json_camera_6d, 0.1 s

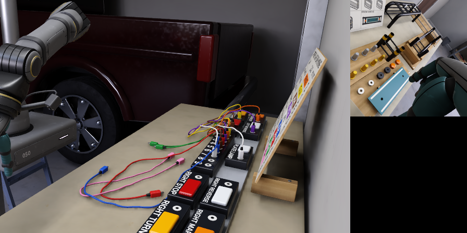R -314 110 534, -6 95 29, -23 27 -94, 48, tips 12 -1 105, 12 83 106, 5 36 63. Base. Camera 432, 6 -95 -29
{"arm": {"position": [-0.314, 0.110, 0.534], "rotation": [0.972, 0.123, -0.198, -0.225, 0.272, -0.935], "gripper": 0.048, "thumb": [0.012, -0.001, 0.105], "index": [0.012, 0.083, 0.106], "middle": [0.005, 0.036, 0.063]}, "base": [0.000, 0.000, 0.000]}

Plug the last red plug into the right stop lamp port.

{"arm": {"position": [-0.314, 0.110, 0.534], "rotation": [0.972, 0.123, -0.198, -0.225, 0.270, -0.936], "gripper": 0.059, "thumb": [0.013, -0.011, 0.103], "index": [0.013, 0.089, 0.104], "middle": [0.005, 0.036, 0.063]}, "base": [0.000, 0.000, 0.000]}
